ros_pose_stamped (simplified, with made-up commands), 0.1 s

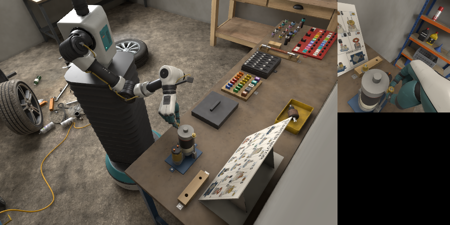R 493 -314 202, 28 -15 -95, -14 -98 12, 6, tips 14 32 125, 16 61 125, 7 45 63, -10 43 56, -22 42 51. Base. Camera 684 -927 970, -23 64 -73, 97 24 -10
pose: {position: {x: 0.4935, y: -0.3143, z: 0.2017}, orientation: {x: 0.985, y: -0.058, z: 0.144, w: 0.070}}
gripper: {position: 0.0061}
thumb: {thumb_x: 0.0142, thumb_y: 0.0317, thumb_z: 0.1251}
index: {index_x: 0.0157, index_y: 0.0606, index_z: 0.1253}
middle: {middle_x: 0.0068, middle_y: 0.0450, middle_z: 0.0630}
ring: {ring_x: -0.0104, ring_y: 0.0432, ring_z: 0.0556}
little: {little_x: -0.0221, little_y: 0.0415, little_z: 0.0505}
base: {forward: 0.0000, left: 0.0000, turn_left: 0.000}

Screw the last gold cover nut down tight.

pose: {position: {x: 0.4944, y: -0.3156, z: 0.2024}, orientation: {x: 0.978, y: 0.186, z: 0.082, w: 0.049}}
gripper: {position: 0.0088}
thumb: {thumb_x: 0.0133, thumb_y: 0.0300, thumb_z: 0.1250}
index: {index_x: 0.0152, index_y: 0.0622, index_z: 0.1253}
ring: {ring_x: -0.0102, ring_y: 0.0426, ring_z: 0.0558}
little: {little_x: -0.0215, little_y: 0.0411, little_z: 0.0509}
